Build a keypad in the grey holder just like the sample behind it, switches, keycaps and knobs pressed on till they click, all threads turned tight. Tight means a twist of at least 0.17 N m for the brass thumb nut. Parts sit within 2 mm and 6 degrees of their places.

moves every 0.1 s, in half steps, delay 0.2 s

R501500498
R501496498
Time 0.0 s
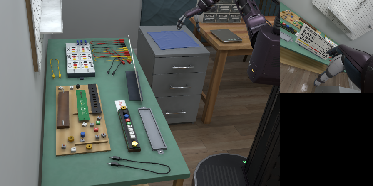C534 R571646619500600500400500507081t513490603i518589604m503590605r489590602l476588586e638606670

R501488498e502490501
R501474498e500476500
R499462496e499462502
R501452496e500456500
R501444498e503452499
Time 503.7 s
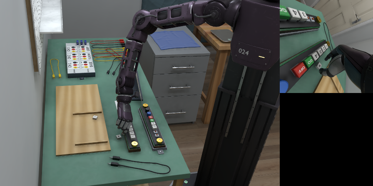C534 R496718503469594486542500409017t513518604i512560606m506536562r492534555l482533550e515619558

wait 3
R495508496
R490518492
R489526490499500502500
R492528491
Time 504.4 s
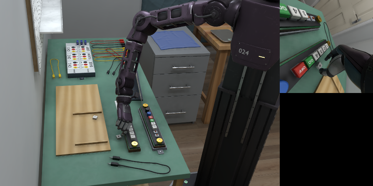C534 R496720503469594486542500409017t513518604i512560606m506536562r492534555l482533550e515620558

R496524494
R499518497
hold
hold
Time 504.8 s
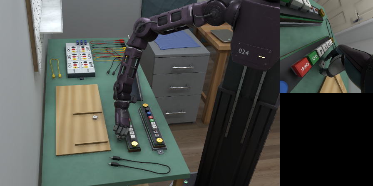C534 R494725501469594485542500409017t513518604i512560606m506536562r492534555l482533550e516625554

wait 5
Rt500505500i500494500
R503500499
Ri500494500
Rt500504500i501494500
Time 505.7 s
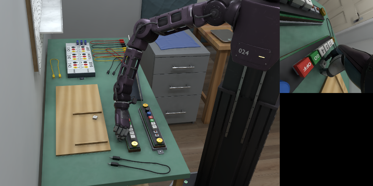C534 R494726501469594485542500409014t513520604i512557606m506536562r492534555l482533550e516626554

Rt500504500i501493500
Ri501493499
Rt500501500i501496499
Rt500505498i501492497r500500499l500500499
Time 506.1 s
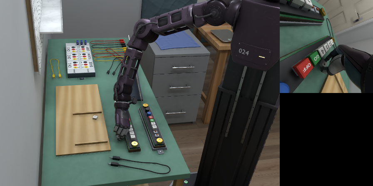C534 R494725501469594485542500409008t513524605i513552606m506536562r492534555l482533550e516626554

Rt501510497i502489496m500500498r500500497l500500498
Rt501513496i502488496m500500497
Rt501509498i501492498l500500498
Rt501505499i501495499m500500497r500500498l500500498
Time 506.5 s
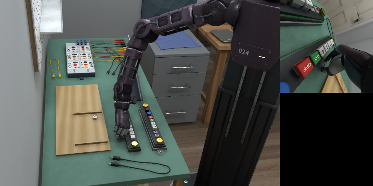C534 R494726501469594485542500409007t513524604i513550605m506536561r492534554l482533549e516626554

R500492500m500500497r500500498
R500482500t501506499l500500498
R500468500m500501498r500501498l500501498
R502462501501504498500
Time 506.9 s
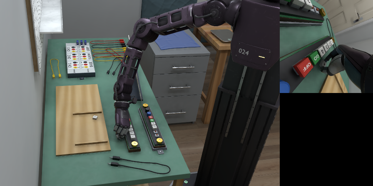C534 R494725501469594485542500409007t513524604i513550606m506536557r492534551l482533547e516626554

R496466499501518498500
R489476496500536500500
R483484494500552500500
R481488494500564500500
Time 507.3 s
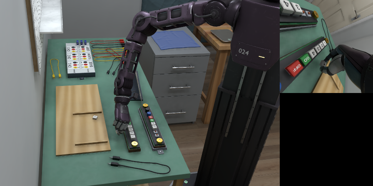C534 R493718501468594488534500406008t513524605i513551606m506537556r492535550l482534545e515620557

R477492494500574500500e568564544
R471496499499584502500t501508498i501493498e581584529
R465498497499592502500t501509497i501492497m500500499r500501499l500500499e587598506
R463498496500594500500t501510497i501491497m500500498
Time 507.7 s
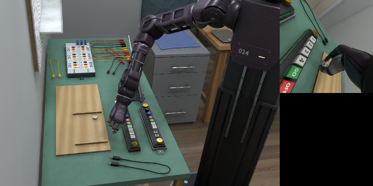C534 R489716501467594504488500401008t513524605i513551606m506537556r492535550l482534545e523627565

R463498496496596494500t501511497i501489496r500501498
R461498496490598491500t501512497i502488496m500500498l500501499
R461500498479596487500
R465500499469590486500l500501499
